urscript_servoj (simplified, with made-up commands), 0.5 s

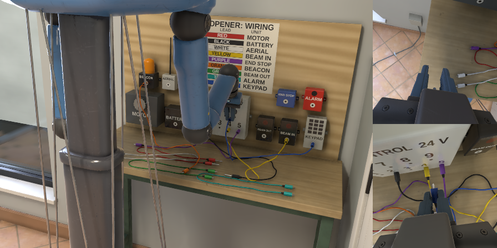R joints 5 7 116 3 -99 -5, 538 -247 181, 40 1 -91, 1 -100 -1, 13. L joints 26 -16 140 10 -103 -21, 367 312 185, 39 0 -92, 0 -100 0, 26. Torso joints 778. Base. Camera -986 -597 699, 89 32 -34, 35 -94 3
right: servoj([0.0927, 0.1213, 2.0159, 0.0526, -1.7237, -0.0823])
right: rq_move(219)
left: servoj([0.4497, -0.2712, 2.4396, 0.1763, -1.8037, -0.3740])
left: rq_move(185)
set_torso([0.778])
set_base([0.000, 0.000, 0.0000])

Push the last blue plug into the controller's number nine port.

right: servoj([0.0844, 0.2012, 1.8604, 0.0366, -1.6407, -0.0664])
right: rq_move(255)
left: servoj([0.4510, -0.2720, 2.4402, 0.1770, -1.8038, -0.3751])
set_base([0.000, 0.000, 0.0002])
